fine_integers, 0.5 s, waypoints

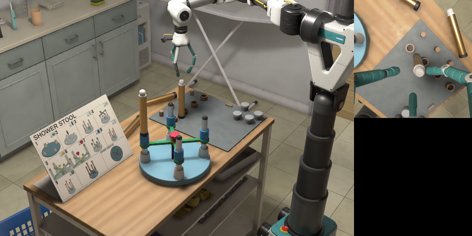R 239 -652 276, 0 0 -100, -91 -42 0, 55, tips 0 -34 199, 29 17 199, -29 17 200. Base. Camera 1710 919 1383, -57 -62 -54, -74 68 0
23903,-65157,27616,-26467,16913,67,5452,0,-3386,19926,2919,1677,19933,-2904,1661,19973,0,0,0

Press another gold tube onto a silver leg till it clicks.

22091,-65987,24830,-26487,16918,85,5455,0,-3391,19923,2889,1689,19947,-2901,1647,19979,1,-5,-2
